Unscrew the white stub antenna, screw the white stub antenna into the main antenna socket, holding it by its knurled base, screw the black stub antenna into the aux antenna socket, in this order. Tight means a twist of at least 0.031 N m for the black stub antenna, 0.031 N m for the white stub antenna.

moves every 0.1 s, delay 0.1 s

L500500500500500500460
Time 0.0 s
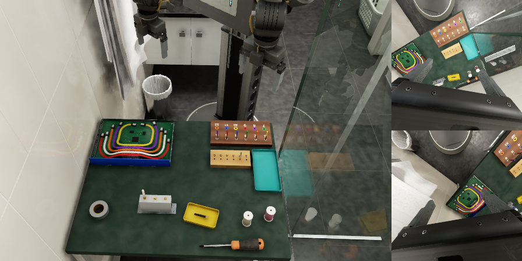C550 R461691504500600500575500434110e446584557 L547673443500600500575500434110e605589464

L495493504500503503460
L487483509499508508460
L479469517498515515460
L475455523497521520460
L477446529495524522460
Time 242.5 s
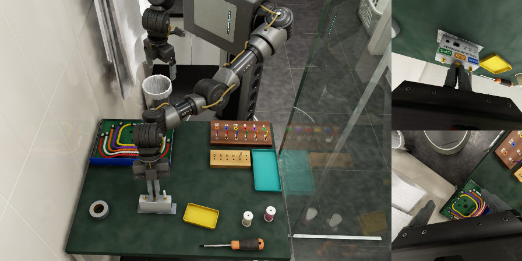C550 R467711498500600500575500434110e453612557 L466747384500586449600500499008e518717465

L499500499499536500500
L499500500499532500500
L499500500499527500500
L499500500499516499500
hold
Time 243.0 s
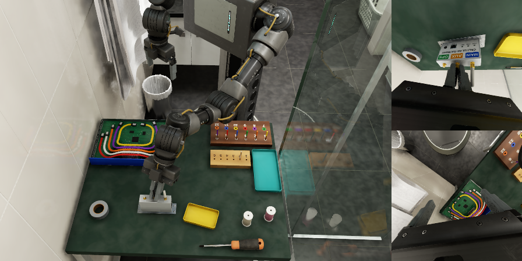C550 R467711498500600500575500434110e453612557 L466747384471585457584501446008e523727466

hold
L499500500499498500510
L499500500500496500507
L500500500500488500500
L501499499500478500500
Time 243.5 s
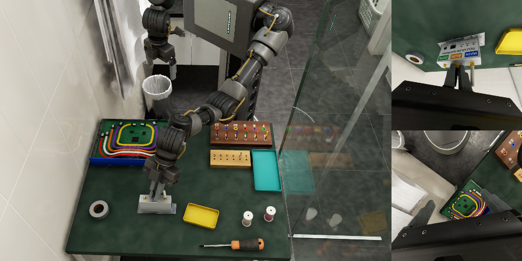C550 R467711498500600500575500434110e453612557 L466748384473586456586500448015e523726466

L502498499500471500500
L502498499500466500500
L502498500500464500500
L502499501500464500500
L501500501500468499500
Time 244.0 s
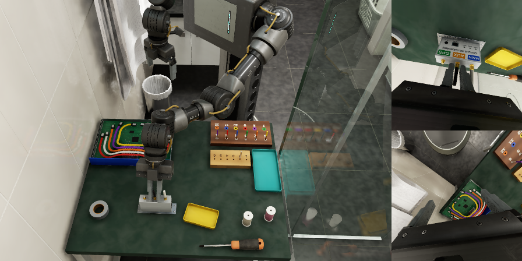C550 R467711498500600500575500434110e453612557 L466747384501586448600500502015e514711465

L499501502500474499500
L499500502500485500500
hold
L500501500
L500501500500500500500
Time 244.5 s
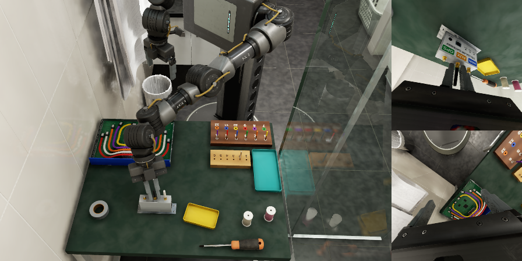C550 R467711498500600500575500434110e453612557 L467747384517585451595500532015e507695467

hold
hold
hold
L500500500500501500485
L500500500500503500500e503511498
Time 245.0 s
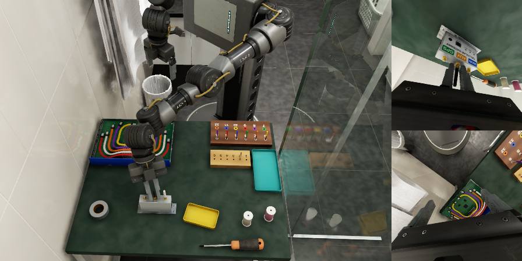C550 R467711498500600500575500434110e453612557 L466747384517585450595500532015e507696467

L500500500500512500500e509529497
L500499500500521500500e519546494
L501500499500529500500
L501500499500534500500
L500501499500536500500
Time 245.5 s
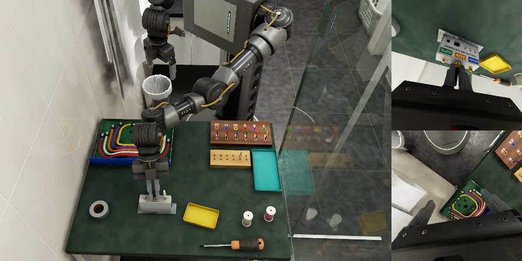C550 R467711498500600500575500434110e453612557 L466747384500586448600500500008e517716465

L499501499499536500500
L499501499499532500500
L499502500499527499500
L499502500499517499500
hold
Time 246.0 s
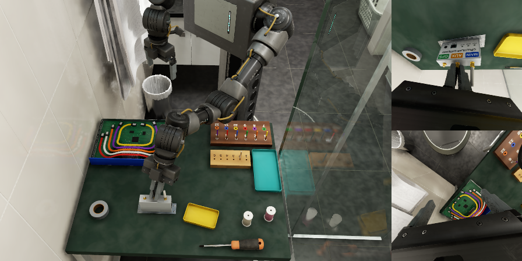C550 R467711498500600500575500434110e453612557 L466747384472585456585501447008e523727466

hold
hold
L499502500500499499510
L499502500500496499507
L500501499500487500500
